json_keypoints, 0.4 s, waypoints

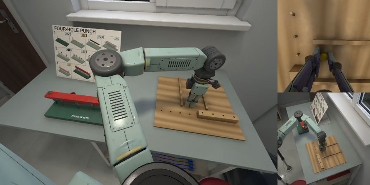R 687 -31 28, 0 0 -100, 96 29 0, 18. Base. Camera 228 35 505, 62 30 -73, 43 -90 0
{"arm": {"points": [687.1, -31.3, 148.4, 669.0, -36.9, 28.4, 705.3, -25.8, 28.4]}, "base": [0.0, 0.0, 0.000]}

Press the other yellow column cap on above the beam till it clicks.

{"arm": {"points": [686.9, -30.9, 153.4, 672.7, -35.2, 33.4, 701.1, -26.5, 33.4]}, "base": [-0.6, 0.2, 0.000]}
